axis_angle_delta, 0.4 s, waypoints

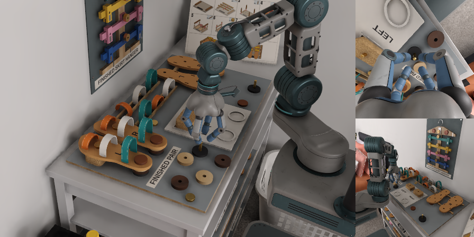R 400 125 84, 0 0 -100, -7 100 0, 34, tips 0 -26 157, 26 0 157, 0 26 157, -26 0 157. Base. Camera 37 1078 876, 34 -73 -59, -88 -47 6

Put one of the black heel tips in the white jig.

position: 0.1 0.0 -3.6; rotation: -0.54 -0.21 0.81 0.6; gripper: 3.4; thumb: 0.0 0.0 -0.1; index: 0.0 0.0 0.0; middle: 0.0 0.0 0.0; ring: 0.0 0.0 0.0
base: 0.0 0.0 0.0
